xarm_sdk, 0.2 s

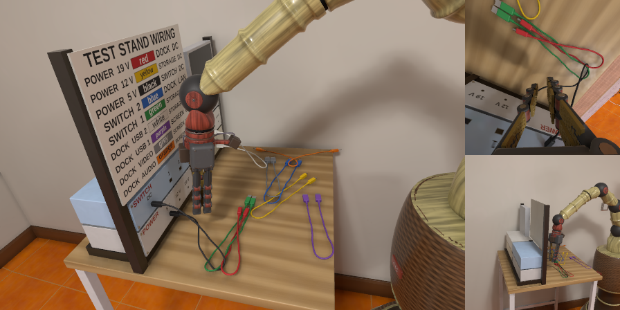R 700 5 99, 14 4 -99, -35 94 -1, 18. Base. Camera 515 573 549, 14 -87 -48, -99 -10 -10
arm.set_servo_cartesian([699.7, 5.0, 99.4, -179.6, 8.2, -159.7])
arm.set_gripper_position(118)
base.move(0.0, 0.0, 0.0)

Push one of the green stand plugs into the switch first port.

arm.set_servo_cartesian([677.4, 9.1, 96.6, -179.8, 5.9, -139.7])
arm.set_gripper_position(78)
